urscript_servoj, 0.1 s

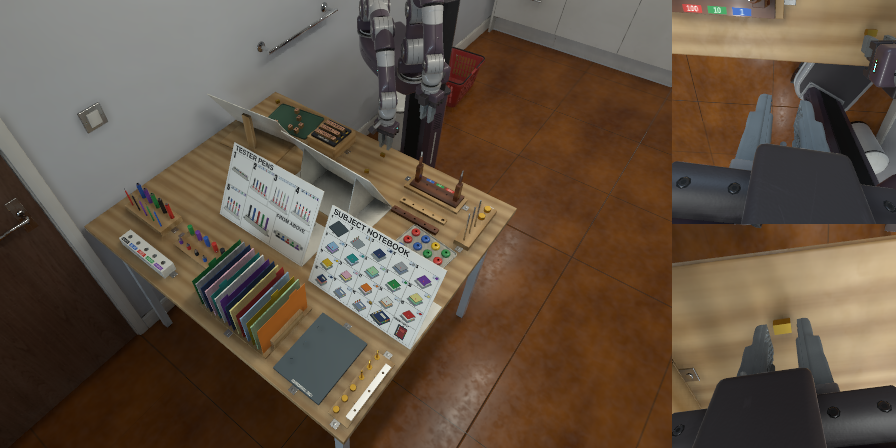R joints -71 63 18 57 0 42 -141, 230 296 59, 0 1 -100, -52 85 1, 24. L joints 72 -3 20 129 -1 34 -50, 137 431 269, -1 0 -100, 35 -94 -1, 23. Torso joints 794. Base. Camera 1013 1646 1420, -24 -59 -77, -91 41 -3
servoj([-1.2309, 1.0969, 0.3125, 1.0000, 0.0080, 0.7253, -2.4679]) # right
rq_move(189) # right
servoj([1.2494, -0.0526, 0.3497, 2.2481, -0.0224, 0.5965, -0.8780]) # left
rq_move(192) # left
set_torso([0.794])
set_base([0.000, 0.000, 0.0000])

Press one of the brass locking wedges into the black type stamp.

servoj([-1.2302, 1.0941, 0.3144, 1.0029, 0.0091, 0.7221, -2.4676]) # right
set_base([0.000, 0.000, 0.0001])
